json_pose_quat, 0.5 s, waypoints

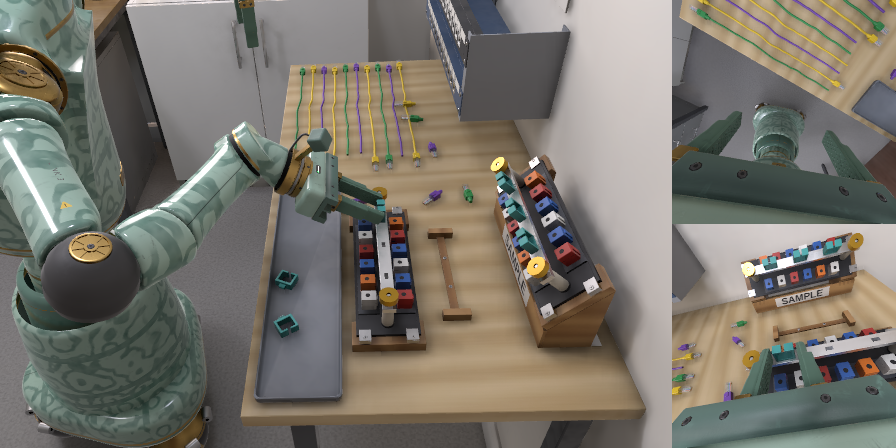R 568 -365 89, 83 -24 -50, -27 -96 1, 33. L 457 48 228, 0 0 -100, 0 -100 0, 110. Camera 360 -968 625, 18 72 -67, 96 -27 -4
{"right": {"position": [0.568, -0.365, 0.089], "rotation": [0.071, 0.857, -0.115, 0.496], "gripper": 0.033}, "left": {"position": [0.457, 0.048, 0.228], "rotation": [0.000, -1.000, 0.000, 0.000], "gripper": 0.110}}

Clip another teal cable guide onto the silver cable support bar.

{"right": {"position": [0.551, -0.376, 0.125], "rotation": [0.084, 0.887, -0.171, 0.421]}, "left": {"position": [0.457, 0.049, 0.228]}}
